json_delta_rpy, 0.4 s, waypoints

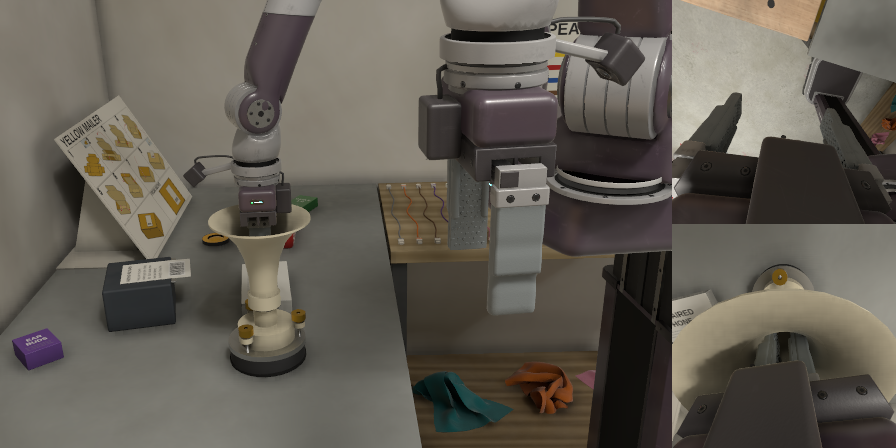R 448 -56 978, 1 1 -100, 1 100 1, 15. L 277 461 1195, -1 0 -100, 0 -100 0, 94. Base. Camera 416 905 1399, -7 -93 -36, -100 9 -3

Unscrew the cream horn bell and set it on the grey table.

{"right": {"position": {"x": -14.4, "y": -41.5, "z": 8.6}, "rotation": {"roll": 0.0, "pitch": 0.5, "yaw": -41.9}, "grip": 0.32}, "left": {"position": {"x": -0.4, "y": -0.1, "z": 0.1}}}
